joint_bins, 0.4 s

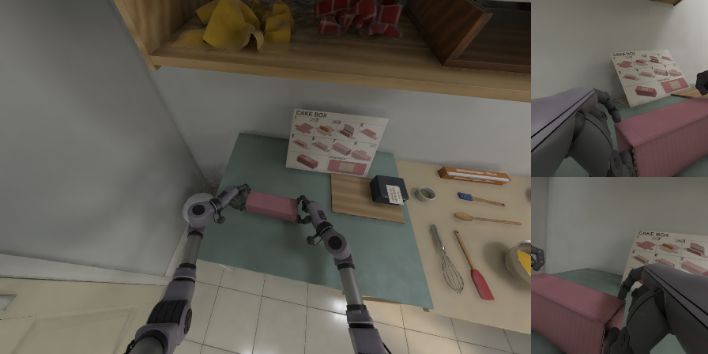R joints -4 8 86 -113 25 147, 530 -142 57, 42 51 -75, 89 -8 44, 26, tips 16 18 108, 23 75 110, 5 44 74, -11 40 66, -27 38 59. L joints 16 5 62 -101 48 123, 582 83 58, 16 -64 -75, -85 30 -44, 27, tips 17 -18 109, 23 -75 110, 5 -44 74, -11 -40 66, -27 -37 60. Torso joints 566. Base. Head 0 57. Camera 230 0 786, 54 0 -84, 0 -100 0

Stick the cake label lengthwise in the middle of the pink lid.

125 144 138 131 130 142 68 126 127 127 128 128 128 128 128 128 128 128 128 128 128 128 132 138 130 133 134 134 70 126 128 128 128 128 128 128 128 128 128 128 128 128 128 128 128 128 128 128 128 128
